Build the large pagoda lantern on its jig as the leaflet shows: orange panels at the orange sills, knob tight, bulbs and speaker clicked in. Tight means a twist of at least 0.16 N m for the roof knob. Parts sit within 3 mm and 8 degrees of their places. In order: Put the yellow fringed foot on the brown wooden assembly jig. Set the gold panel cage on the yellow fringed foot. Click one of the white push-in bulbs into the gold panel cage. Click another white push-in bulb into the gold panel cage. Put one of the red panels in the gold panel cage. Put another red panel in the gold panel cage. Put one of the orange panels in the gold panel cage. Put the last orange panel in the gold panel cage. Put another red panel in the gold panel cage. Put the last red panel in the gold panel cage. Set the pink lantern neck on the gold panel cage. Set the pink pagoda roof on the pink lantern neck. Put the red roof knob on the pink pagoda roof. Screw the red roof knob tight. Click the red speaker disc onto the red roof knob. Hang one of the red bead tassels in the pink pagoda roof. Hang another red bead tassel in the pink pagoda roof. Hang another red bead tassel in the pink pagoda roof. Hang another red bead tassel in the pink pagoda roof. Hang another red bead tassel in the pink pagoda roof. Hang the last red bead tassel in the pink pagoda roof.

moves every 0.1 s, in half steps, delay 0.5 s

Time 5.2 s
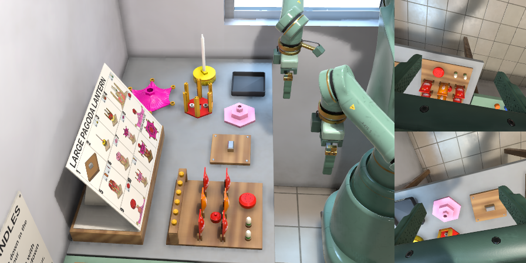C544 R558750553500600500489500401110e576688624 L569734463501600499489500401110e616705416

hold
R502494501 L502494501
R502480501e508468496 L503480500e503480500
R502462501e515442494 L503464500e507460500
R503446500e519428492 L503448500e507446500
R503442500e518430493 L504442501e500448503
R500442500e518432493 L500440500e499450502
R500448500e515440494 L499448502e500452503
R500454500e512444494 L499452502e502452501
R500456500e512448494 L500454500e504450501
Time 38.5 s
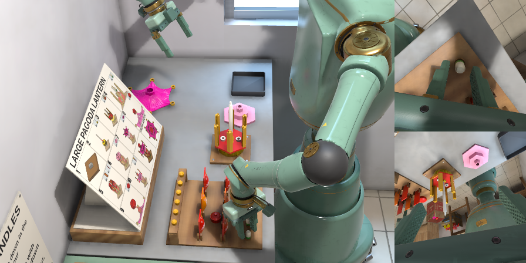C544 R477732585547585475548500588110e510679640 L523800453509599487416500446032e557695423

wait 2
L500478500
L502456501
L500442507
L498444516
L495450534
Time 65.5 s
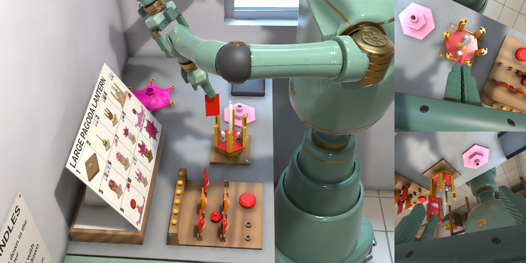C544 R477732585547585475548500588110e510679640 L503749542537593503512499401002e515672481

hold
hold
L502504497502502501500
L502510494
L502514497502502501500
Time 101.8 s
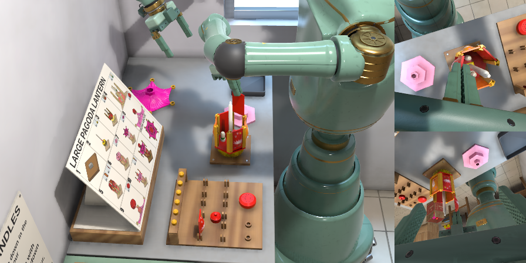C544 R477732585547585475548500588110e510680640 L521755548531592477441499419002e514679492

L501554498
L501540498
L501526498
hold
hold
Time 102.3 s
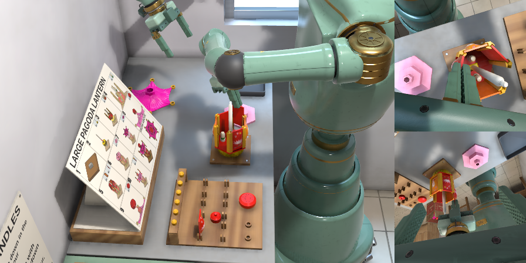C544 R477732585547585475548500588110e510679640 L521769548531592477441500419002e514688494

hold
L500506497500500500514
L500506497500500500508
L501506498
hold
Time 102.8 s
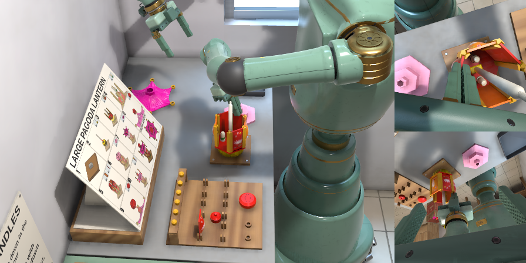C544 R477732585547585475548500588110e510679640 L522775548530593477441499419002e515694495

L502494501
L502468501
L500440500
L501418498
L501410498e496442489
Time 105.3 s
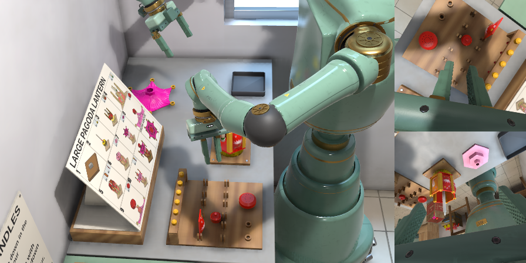C544 R477732585547585475548500588110e510680640 L500765485509593463402500478022e529690447

L487518460500514503500
L495506486502506501504
hold
L500498500499500502497
hold
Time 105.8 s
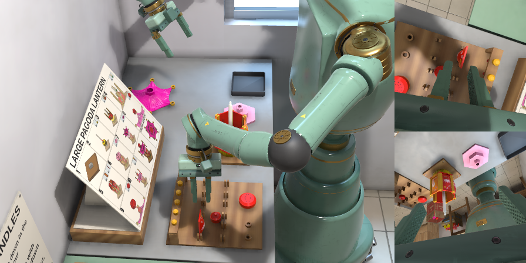C544 R477732585547585475548500588110e510680640 L492775462500593462400501503025e541699436

hold
L500520500
L502540501500502503500
L502546501
L503536500
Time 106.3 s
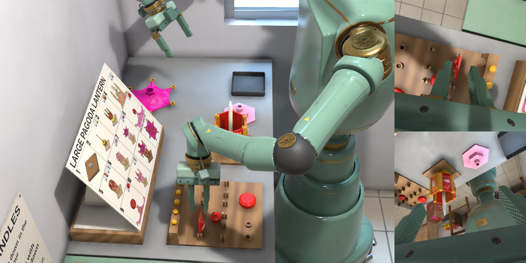C544 R477732585547585475548500588110e510680640 L490777457496593462400500509026e543700434

L502520501
hold
L500500500
L501500498500500500474
hold
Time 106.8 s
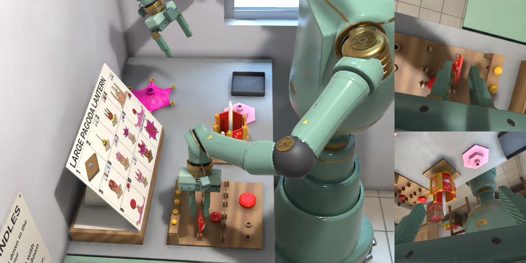C544 R477732585547585475548500588110e510680640 L490783457495593463400499510026e543703435

hold
hold
hold
hold
L500476500
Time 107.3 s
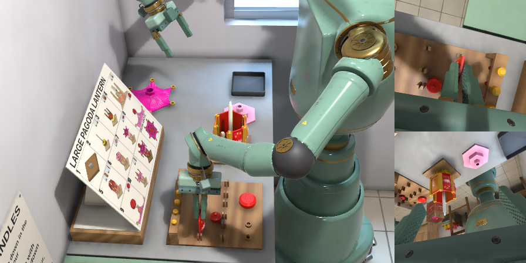C544 R477732585547585475548500588110e510679640 L490786457495593463401499510002e543704435

L502454501500502500500
L503444510500508500500
L507448523498520499500
L510458543498538499500
L513470562500552500500
L514474574500562500500
L516474578498564499500
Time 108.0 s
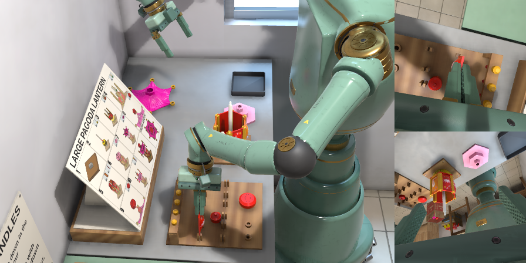C544 R477732585547585475548500588110e510680640 L490780458494593463401498511002e544702434

L518476579500564497500
L519476577501564498500
L517474576500566500500
L519474577500566500500
L519476580500564500500
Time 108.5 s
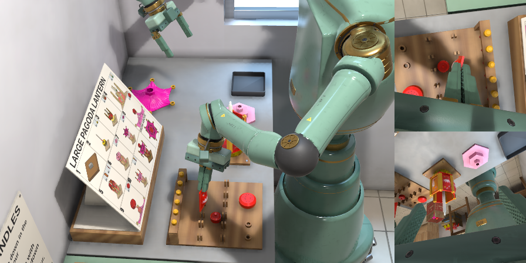C544 R477732585547585475548500588110e510680640 L492772470482593467411499545002e544699433

L519476580500564500500
L521474581498564499500
L522474580498566499500
L522474580500566500500
L522474580500564500500
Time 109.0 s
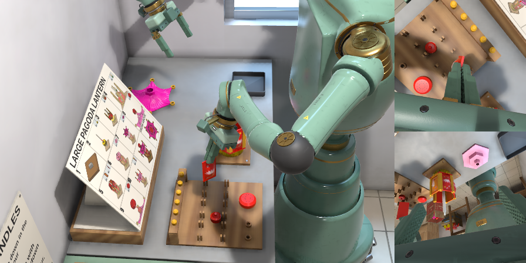C544 R477732585547585475548500588110e510680640 L497765490467593482451500587002e542699434

L525474579500564500500
L523476578500562500500
L521478569501556498500
L517482553501544498500
L510490530500526500500
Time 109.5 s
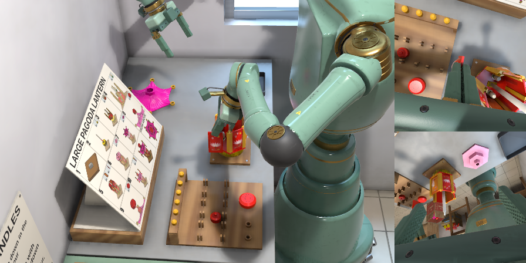C544 R477732585547585475548500588110e510680640 L502759511463593502508501600002e537699439

L504496511
hold
hold
hold
L500504500
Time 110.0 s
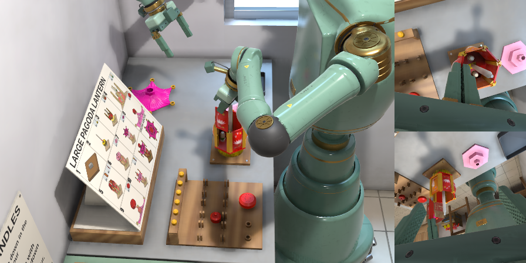C544 R477732585547585475548500588110e510679640 L507753529469593520555501583002e531698446

L499510502
L499514502
L502518501
L503526500
L501536498
L500550500
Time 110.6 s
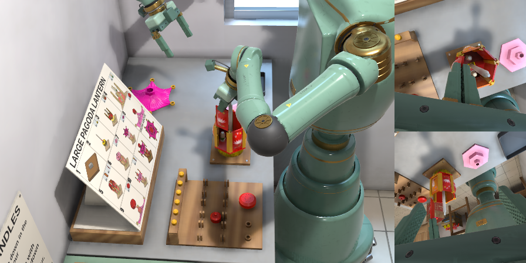C544 R477732585547585475548500588110e510679640 L508753530470593521559501581002e531698447

L500562500
L501564498
L501560498
L501548498
L500534500
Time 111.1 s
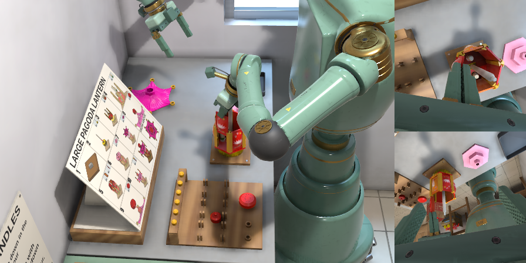C544 R477732585547585475548500588110e510680640 L508760531470593521559501581002e532702447

L500516500
L501506498
hold
hold
L500508500500498500515
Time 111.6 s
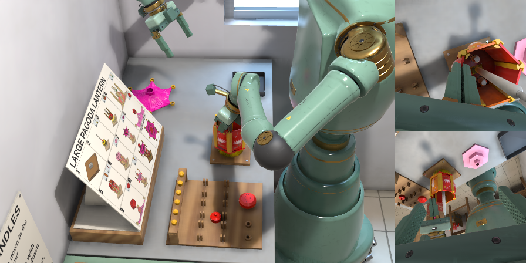C544 R477732585547585475548500588110e510680640 L508774531470593521559501581002e535711448

L500508500500498500508
hold
L498500499
R511508498500494500497 L501486498
R528528499500484500500 L502464497500498500500
R548552496500472500496 L507452488496488495509
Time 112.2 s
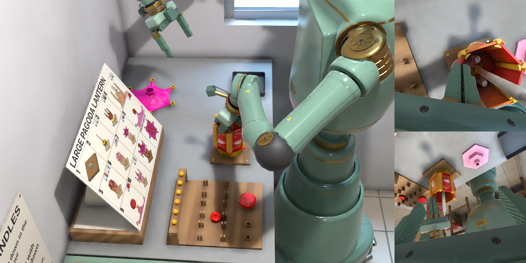C544 R477732585547585475548500588110e510680640 L508775531469593521559501581002e535712448

R562570494499464502500 L511452473494470488500
R570578493500458503495 L515460461492454481516
R575582494500456503500 L518466453491446478500
R575582494500454500496 L520468450493442477510
R573584493500454500500 L522468449494440475500
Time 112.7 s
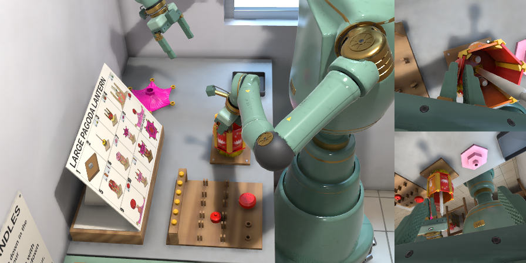C544 R478733585547585476545500589107e511681641 L508775530469593521558501581010e535711448

R574584491499454502495 L520468450497440475509
R574584491499454502500 L521470453499442474500
R573582493499456502496 L521468453502442474510
R570580493499456502500 L521468453505442474500
R562572494499460502497 L521468456509440474509
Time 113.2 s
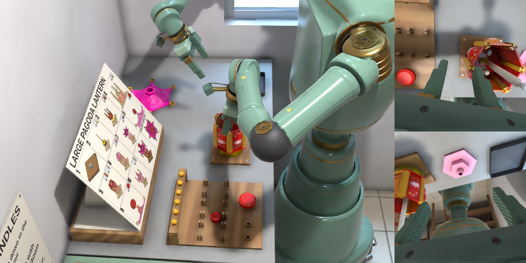C544 R495753584551586494512500599094e511689641 L511764522477597507528500596038e532701446

R552560494499468502500 L520468457511440476500
R534540495499478502500 L519466459513442477509
R517518498 L519466459514442478500
L517466461516442482510
L516466462518442483500
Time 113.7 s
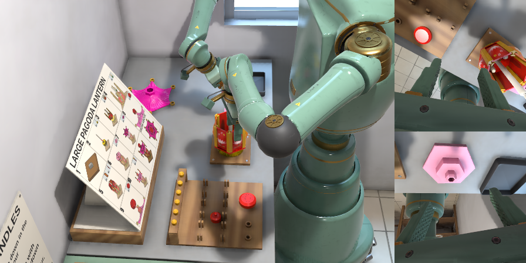C544 R516777582548586516467500595085e511700635 L516756508500600500471500596057e536691438

L516466462521444486509
L515466461522444487500
L512466461523444490510
L509466462523442493500
L508468463522446494506
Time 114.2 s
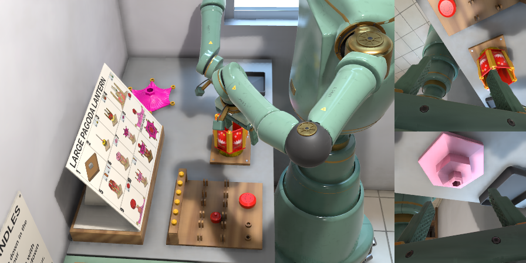C544 R523786581544587524452500588082e511704630 L521747497515597517426500568085e550685426

L508472466521452496500
L505480476516466499500
L503490490507484500500
hold
hold
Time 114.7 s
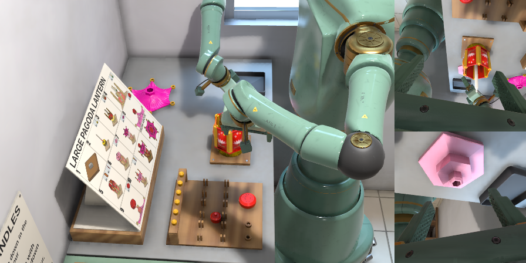C544 R523786581544587524452500588082e511704630 L524738487509590542402500522104e574683416

hold
R502520497
R504542495
R504556498
R501556498
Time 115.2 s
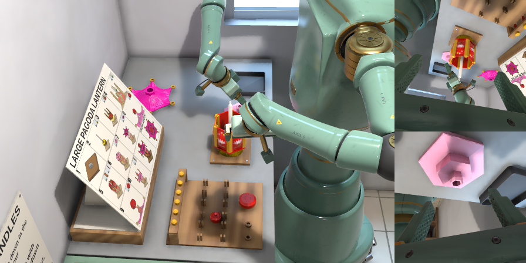C544 R523786581544587524452500588082e511704631 L525734482498585553400500496110e587682414

R500550500
R502540501
R502522501
R500508500
hold
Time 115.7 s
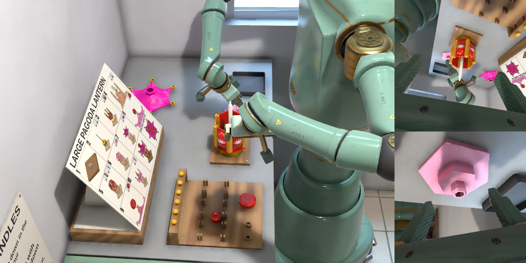C544 R523793580544586524452500588082e512709628 L525734482498585553400500497110e587682414

hold
R502498501499500502460
R502498501499500502460
R500500500500500500460
R500500500500500500490
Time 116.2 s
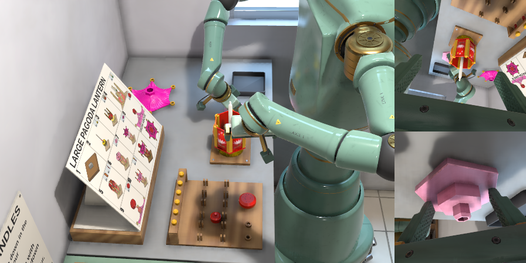C544 R523802580544586524452500588082e514714625 L525734482498585553400500497110e587682414

R500500500500500500490
R500500500500500500490
hold
hold
hold
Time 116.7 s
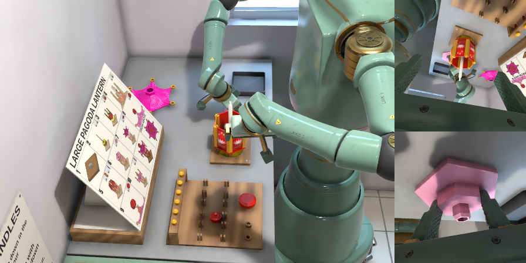C544 R523802580544587523452500588056e514714626 L525734482498585553400500497110e587682414

hold
R500470500
R500438500
R500416500500502500500
R500408500
R500404497501502498500
R499404494501504498500
R498406489500508497500
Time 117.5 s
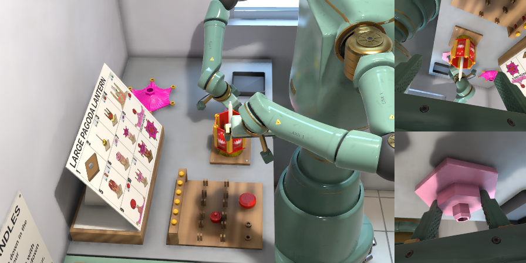C544 R523801580544587523452500588056e513713626 L525734482498585553400500497110e587682414

R498406483500514497500
R497408475501520498500
R495412464501526498500
R490418450501536498500
R487426438501548498500
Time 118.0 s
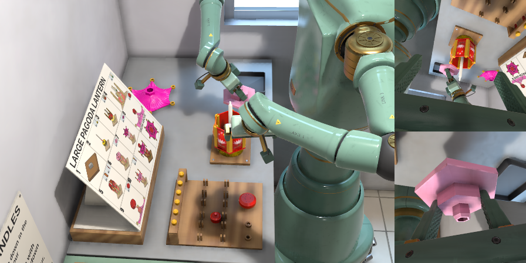C544 R523777580543587522454500589056e510699632 L525734482498585553400500497110e587682414

R485440424500558500500
R483452417500564500500
R481464413500566500500
R479472411498566499500
R478480413497564500500
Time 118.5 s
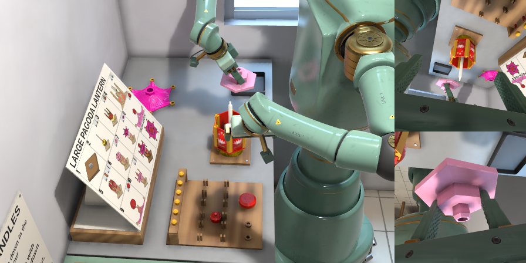C544 R522754572547587513473500596056e509689634 L525734482498585553400500497110e587682414

R481490420499560502500
R485514444499544502500
R493536467500526500500
R497532488
R500512497499504502500
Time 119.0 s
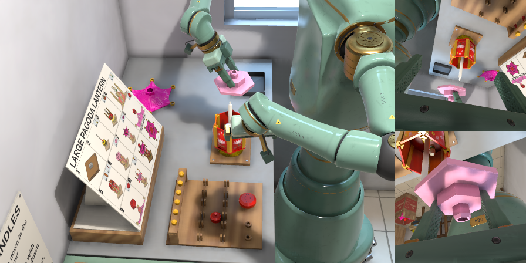C544 R517742551548587487527499596056e508692628 L525734482498585553400500497110e587682414

R500500500
hold
R502500501
R500506503
R500512503501500498500
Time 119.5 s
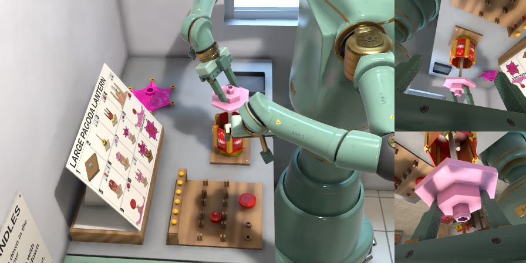C544 R514745538542587472557499582056e508699624 L525734482498585553400500497110e587682414

R500522503
R502530501
R502538501
R502542501
R502554501
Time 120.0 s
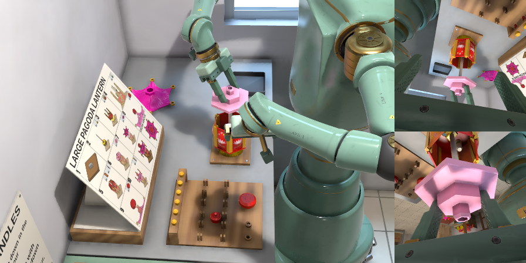C544 R514745538540587471557500582056e508699625 L525734482498585553400500497110e587682414

R502564501
R502560501
R500546500
R500534500
R502526501
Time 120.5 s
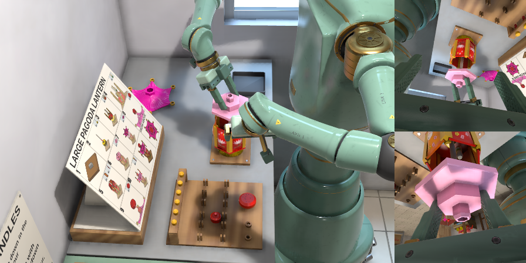C544 R514753539541587472557499582056e509703624 L525734482498585553400500497110e587682414

R502514501
hold
hold
hold
R502504501502500501516
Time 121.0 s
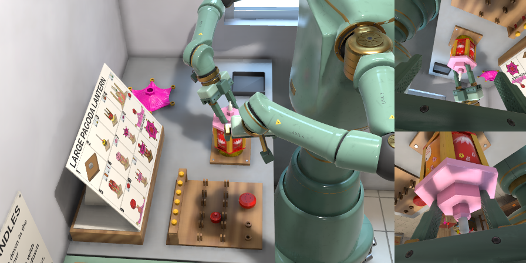C544 R514767539541587472558499582056e511710623 L525734482498585553400500497110e587682414

hold
hold
hold
R500488500
R500466500
R490454507503500502500
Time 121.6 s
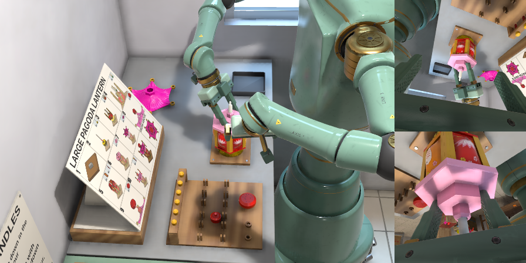C544 R514769539541587471558500582061e512711623 L525734482498585553400500497110e587682414

R476464525505500506500e493474512
R455486546509498512503e496476522
R435512566512496517500
R421526578515496519493
R417532583514496521500
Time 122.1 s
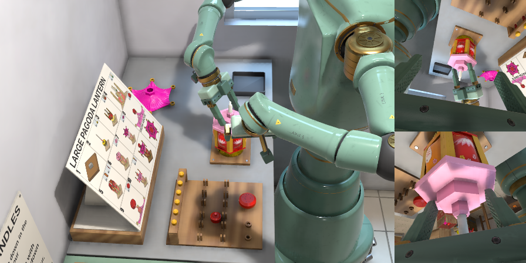C544 R514768539541587471558500582072e511709624 L525734482498585553400500497110e587682414

R417530583516496522500
R417530583515496524500
R417530580515496524496
R417532583516496522500
R417530583515496524500
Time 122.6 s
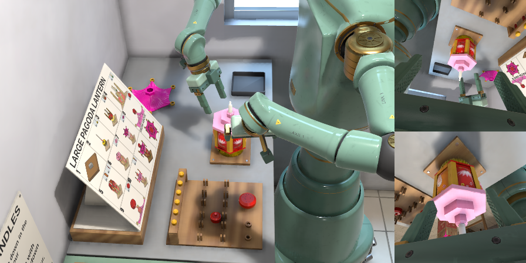C544 R501765551531593480556500583068e510703629 L525734482498585553400500497110e587682414

R417528583515496524500
R417528583515496524497
R417528580515496524500
R417530580515496524500
R417528580513496525500
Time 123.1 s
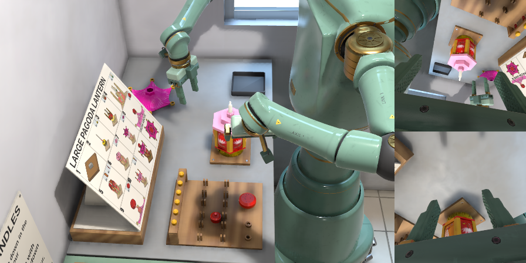C544 R479773572512599493553499585064e511699634 L525734482498585553400500497110e587682414

R423526575512496524497
R433522565511496521507
R452514544509498514500
R477506520504498508500
hold
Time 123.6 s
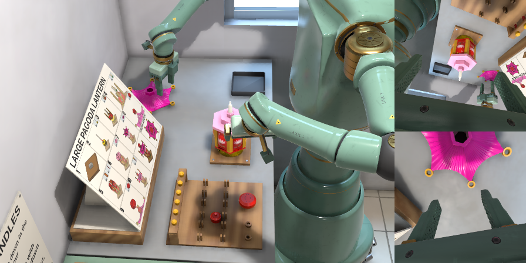C544 R459780591494600504551499586061e511700636 L525734482498585553400500497110e587682414

hold
hold
hold
hold
R503524500499502502500
